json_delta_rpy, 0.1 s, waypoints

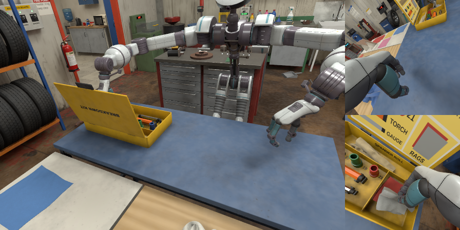R 746 -576 102, -33 2 -94, 94 -3 -33, 0, tips 21 44 154, 29 62 155, 6 63 154. L 822 365 154, 1 1 -100, -60 80 0, 40, tips 21 -28 153, 30 -88 155, 6 -88 155. Base. Camera 1564 293 668, -76 -41 -51, -44 89 -7

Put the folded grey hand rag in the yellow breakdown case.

{"right": {"position": {"x": 10.9, "y": 0.9, "z": -14.0}, "rotation": {"roll": -0.2, "pitch": 2.2, "yaw": -0.1}, "thumb": {"thumb_x": 2.8, "thumb_y": 20.6, "thumb_z": -6.9}, "index": {"index_x": -0.7, "index_y": -13.6, "index_z": -5.4}, "middle": {"middle_x": 0.3, "middle_y": -4.6, "middle_z": -2.2}}, "left": {"position": {"x": 0.1, "y": 0.1, "z": -0.2}, "rotation": {"roll": 0.1, "pitch": 0.0, "yaw": 0.0}, "thumb": {"thumb_x": 0.2, "thumb_y": 0.3, "thumb_z": 0.0}, "index": {"index_x": 0.0, "index_y": -0.3, "index_z": 0.0}, "middle": {"middle_x": 0.0, "middle_y": -0.1, "middle_z": 0.0}}, "base": {"forward": 0.0, "left": -0.4, "turn_left": 0.0}}
